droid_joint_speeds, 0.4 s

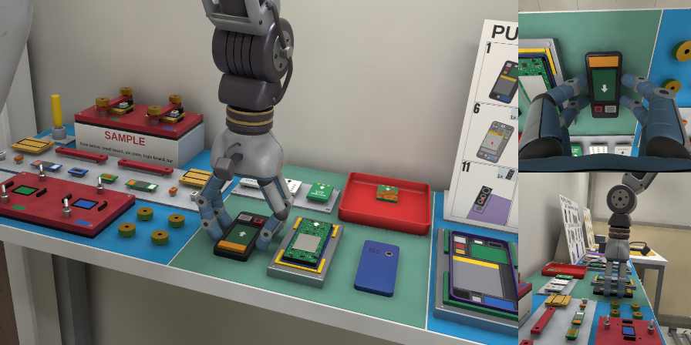R joints 11 28 122 0 30 -101, 753 -88 15, 0 0 -100, 0 100 0, 47, tips 19 -32 146, 18 32 147, -18 31 147, -18 -32 147. Torso joints 336. Camera 141 -288 391, 87 26 -41, 31 -95 6

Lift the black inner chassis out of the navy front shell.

[0.00, -0.03, 0.00, 0.00, 0.03, 0.00, 0.60, 0.000, 0.000, 0.000, 0.000, 0.000, 0.000, 0.000, 0.000, 0.000, 0.000, 0.000, 0.000, 0.000]
